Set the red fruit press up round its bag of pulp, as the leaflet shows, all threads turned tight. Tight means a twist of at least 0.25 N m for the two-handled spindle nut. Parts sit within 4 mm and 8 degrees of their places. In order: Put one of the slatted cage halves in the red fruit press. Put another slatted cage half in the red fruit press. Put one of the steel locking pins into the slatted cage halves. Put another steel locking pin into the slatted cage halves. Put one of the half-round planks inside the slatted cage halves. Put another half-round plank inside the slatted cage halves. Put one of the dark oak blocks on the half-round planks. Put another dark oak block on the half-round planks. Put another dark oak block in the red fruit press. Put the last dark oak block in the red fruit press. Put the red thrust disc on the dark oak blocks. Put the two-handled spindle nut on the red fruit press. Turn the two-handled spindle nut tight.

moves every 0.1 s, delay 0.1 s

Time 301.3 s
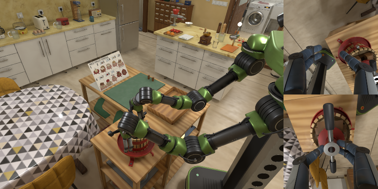C537 R494698455500600500565500424028t500478645i512524646m488523646e585668467 L483690400500600498469502595046t500533646i512469647m488469647e564676384

R504499503500541500500
R504499502501529500500
hold
hold
hold
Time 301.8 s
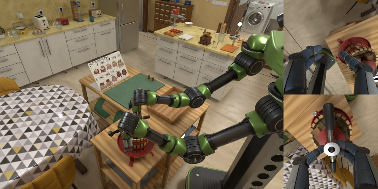C537 R495698456500600501532501405029t500478645i512524646m488523646e581661465 L483690400500600498469502595046t500533646i512469647m488469647e564676384

hold
R503500502t500514495i500489497m500490497
Rt500501500i500499500m500499500
Rt500499500i500501500m500501500
Rt500497500i500502500m500502500
Rt500497500i500503500m500503500
Rt500491500i500508500m500507500 L501499501
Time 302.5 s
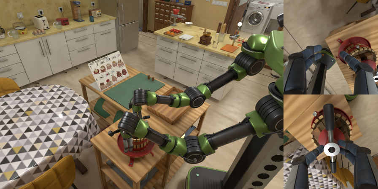C537 R495698456500600501531501405035t500475645i512527647m488526646e581661465 L483689400500600498469502595046t500533646i512469647m488469647e564676384

Rt500483500i500515500m500518500
Rt500477500i500522500m500523500
Rt500474500i500526500m500526500
Rt500475500i500527500m500526500
Rt500473500i500525500m500525500
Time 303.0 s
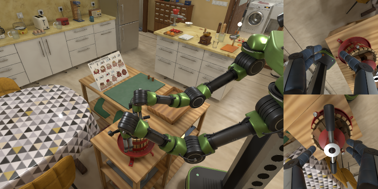C537 R495699456500600501531501405096t500444646i512557647m488557647e581661465 L483690400500600498469502595046t500533646i512469647m488469647e564676384

R502499501i500517499
hold
hold
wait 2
R505499502497497499500
R512497503494492497500
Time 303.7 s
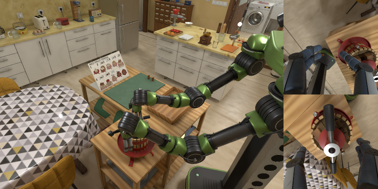C537 R495699456500600501532501405126t500425646i512573647m488574647e582661465 L483690400500600498469502595046t500533646i512469647m488469647e564676384

R520495504492488496500
R526493504491486496500
R530493503491485496500
R534494501491484496500
R537495496493484496500
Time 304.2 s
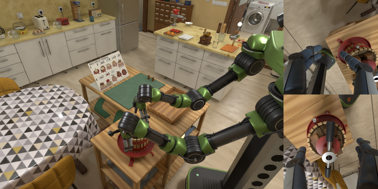C537 R504696457507599489549488413126t500425646i512574647m488574647e588672470 L483689400500600498469502595046t500533646i512469647m488469647e564676384

R539495490494484496500
R538496482496485496500
R536497474498485498500
R528499466499485499500
R516500458500484499500
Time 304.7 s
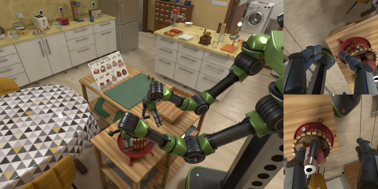C537 R520695449514598485567480429126t500423645i512574647m488574647e596681468 L483690400500600498469502595046t500533646i512469647m488469647e564676384

R497500455500487499500t500502500
R477500456500491499500
R459500467499494500500t500502500
R447500484499496501500
R445500508499497501500
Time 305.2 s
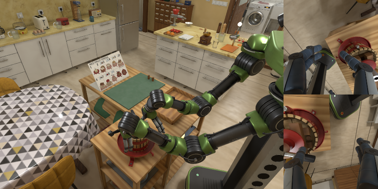C537 R516695432518598488577479440126t500426645i512574647m488574647e592673460 L483689400500600498469502595046t500533646i512469647m488469647e564676384

R450499530499497501500t500499500
R465499549499497501500t500498500
R483499560500497502500
R506500562500497502500t500497499
R528500556500497501500
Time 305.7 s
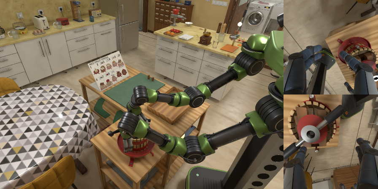C537 R497696447518598489580479445126t500425646i512574647m488574647e582663469 L483690400500600498469502595046t500533646i512469647m488469647e564676384

R546500541500497500500
R558500522500497500500
R560500499500497500500
R556500477500496499500
R541500459501496499500t500501501
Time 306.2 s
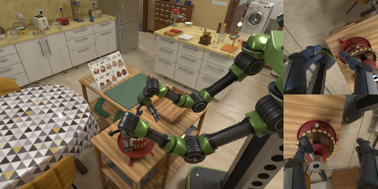C537 R517696459517598489583480449126t500423645i512574647m488574647e596683474 L483689400500600498469502595046t500533646i512469647m488469647e564676383

R523500446t500502501
R500501444500497499500
R478500449500497499500t500503501
R460500463500496499500
R447499481499496500500
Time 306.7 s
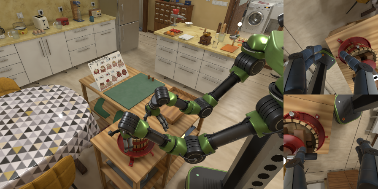C537 R520696437519598491586479453126t500425646i512574647m488574647e594676463 L483689400500600498469502595046t500533646i512469647m488469647e564676384

R445499505499496501500
R448499528499497501500t500499499
R463499547499497501500
R480499559499497501500t500498499
R503500562500497502500t500497499
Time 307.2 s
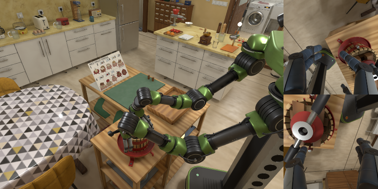C537 R499697443521597492588478458126t500427646i512574647m488574647e582663468 L483690400500600498469502595046t500533646i512469647m488469647e564676384

R525500558500497501500
R543500544500497501500
R554500526500497500500
R554500507500497500500
R546500493
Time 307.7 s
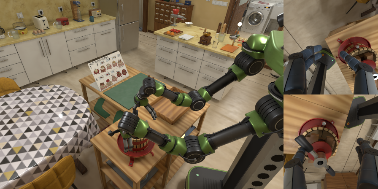C537 R512697463519598492590480462126t500424645i512574647m488574647e594681477 L483689400500600498469502595046t500533646i512469647m488469647e564676383

R532500488
R518500491
Rt500501501
hold
Rt500502501
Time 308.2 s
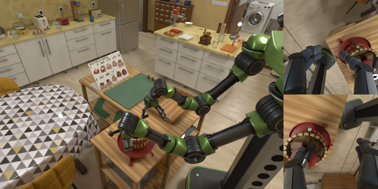C537 R522697460519598492591479463126t500423645i512574647m488574647e599685475 L483690400500600498469502595046t500533646i512469647m488469647e564676384

hold
Rt500502500
hold
hold
hold
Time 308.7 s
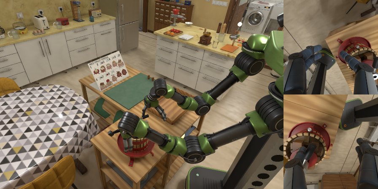C537 R523697460520598492591479463126t500425645i512574647m488574647e599685475 L483690400500600498469502595046t500533646i512469647m488469647e564676384

R501500500
Rt500501501
hold
R501499500
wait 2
R509499480500499500500
R515499460
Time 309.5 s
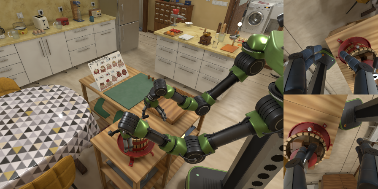C537 R522697460519598492591479463126t500425646i512574647m488574647e599685475 L483690400500600498469502595046t500533646i512469647m488469647e564676384

R509499444500498500500
R493499442
R472499451
R457500464
R447500486t500499499
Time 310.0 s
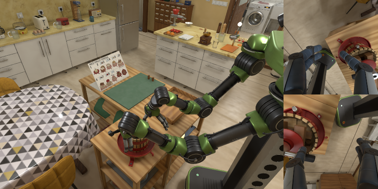C537 R519697437520598493591479464126t500426646i512574647m488574647e594677463 L483689399500600498469502595046t500533646i512469647m488469647e564676384

R444499506
R451499529t500498499
R463499545t500497499
R483499557
R502499560
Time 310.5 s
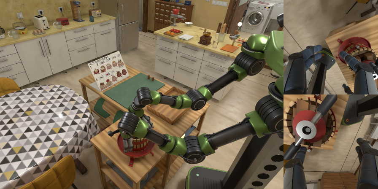C537 R498698444521598493591478465126t500425646i512574647m488574647e582664468 L483690400500600498469502595046t500533646i512469647m488469647e564676384

R525500554
R542500542
R555500522
R559500502
R554500479
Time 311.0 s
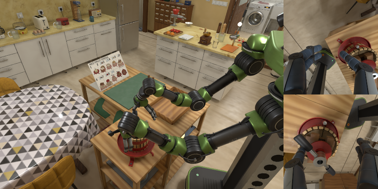C537 R512698463519598492591480465126t500423645i512574647m488574647e594682476 L483690400500600498469502595046t500533646i512469647m488469647e564676383

R544500461t500501501
R525500448t500502501
R506501443
R483500446t500503501
R465500456
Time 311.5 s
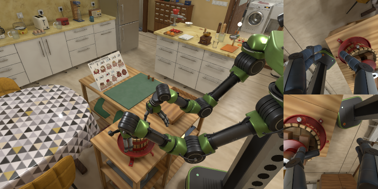C537 R524698444519598493591479464126t500424646i512574647m488574647e599683467 L483689400500600498469502595046t500533646i512469647m488469647e564676384

R450499474
R444499494
R447499518t500499499
R455499536t500498499
R473499552
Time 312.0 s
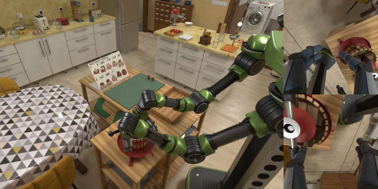C537 R503699438521598493591478465126t500427646i512574647m488574647e584665465 L483690400500600498469502595046t500533646i512469647m488469647e564676384

R491499559t500497499
R515500557
R533500549t500498499
R545500533
R549500517
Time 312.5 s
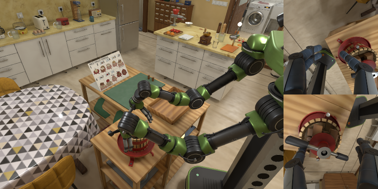C537 R504699461519598492591479465126t500424645i512574647m488574647e589676476 L483690400500600498469502595046t500533646i512469647m488469647e564676384

R545500502
R538500493t500501501
R527500490t500502501
R518500491t500505502
R511500494t500509504
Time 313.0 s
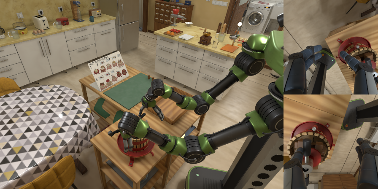C537 R520699461519598493591480464126t500417642i512574647m488574647e599685476 L483690400500600498469502595046t500533646i512469647m488469647e564676384

Rt500512506
Rt500515507
Rt500518508
Rt500520509
Rt500521509
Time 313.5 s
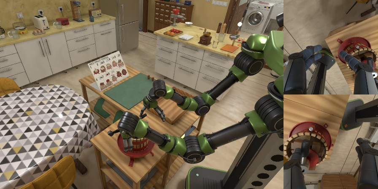C537 R521699460519598493591480464126t500416641i512574647m488574647e599686476 L483690400500600498469502595046t500533646i512469647m488469647e564676384

Rt500522509
Rt500523509
R502499500499500499500t500524509
R495496504t500524509
R490488507t500524508
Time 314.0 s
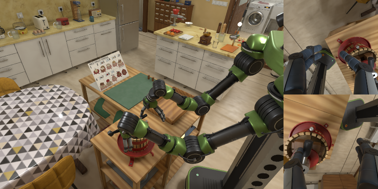C537 R520698461518598493591480464126t500421644i512574647m488574647e598685476 L482690400500600498469502595046t500533646i512469647m488469647e564676383

R490473506t500522506
R494462510499500500500t500516504
R500460523499500503500t500507502
R505469539499500506500t500488497
R509482551500500509500t500483495
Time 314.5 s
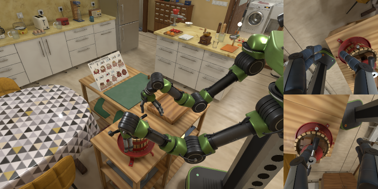C537 R517686466517598492591481464114t500443651i512574647m488574647e592680479 L483690399500600498469502595046t500533646i512469647m488469647e564676383

R512493553500500510500t500484495
R512498548500500509500
R510499537500500507500
R507499526
R505500516500500503500
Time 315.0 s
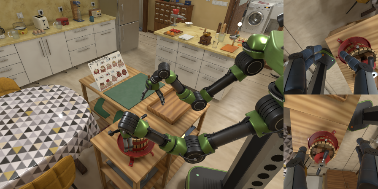C537 R521683487504600491593493464126t500425646i512574647m488574647e598686488 L483689400500600498469502595046t500533646i512469647m488469647e564676384

hold
hold
hold
L505502491500497500500t500503500i500497500m500497500
L508506480500495500500t500511500i500489500m500489500
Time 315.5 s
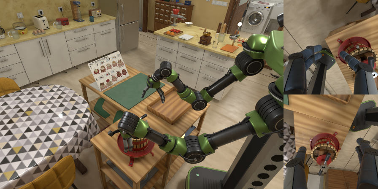C537 R522683489502600491593495464126t500425646i512574647m488574647e599687489 L483690400500600498469502595046t500533646i512469647m488469647e564676383

L512511467499492499500t500519500i500481500m500481500
L515514459499490499500t500525500i500475500m500475500
L518517451498488499500t500524500i500475500m500475500
L520519447498487499500t500522500i500474499m500479500
L521519444498486499500m500487500
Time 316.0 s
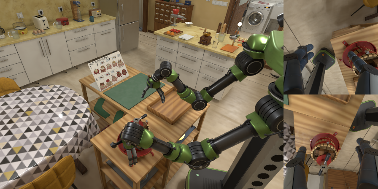C537 R522683489502600491593495464126t500425646i512574647m488574647e599687489 L488695383501600497456504590105t500562646i512439648m488440648e571683375

L521519444498486499500t500510499i500491499m500490499
R501499501 L520519444498486499500m500494499
L520520444498486499500
L520520444498486499500
L520519444498486500500
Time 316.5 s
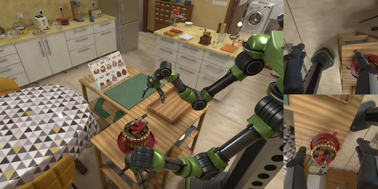C537 R522683489502600491593495464126t500425646i512574647m488574647e599687489 L497705358504600495438506578126t500575645i512426647m488426647e580689366

L520518446497487500500
L519517449497488500500
L517514457497489499500
L514512465498491499500
L510508475499494500500
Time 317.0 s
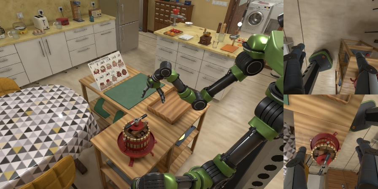C537 R522683489502600491593495464126t500425646i512574647m488574647e599687489 L504713335506600493424509565126t500575645i512426647m488426647e586692360

L507505483499496500500
L504502492
hold
hold
hold
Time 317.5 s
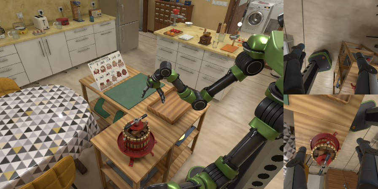C537 R522683489502600491593495464126t500425646i512574647m488574647e599687489 L506715329507599492421510561126t500575645i512426647m488426647e588692358

hold
hold
hold
hold
hold
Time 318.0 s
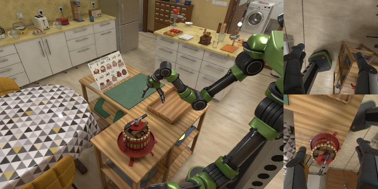C537 R522683489502600491593495464126t500425646i512574647m488574647e599687489 L506715329507599492421510561126t500575645i512426647m488426647e588692358

hold
hold
hold
hold
hold
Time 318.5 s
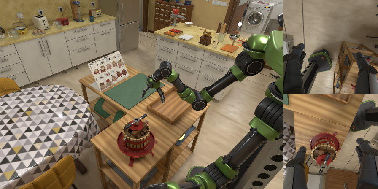C537 R522683489502600491593495464126t500425646i512574647m488574647e599687489 L506715329507599492421510561126t500575645i512426647m488426647e588692358

done
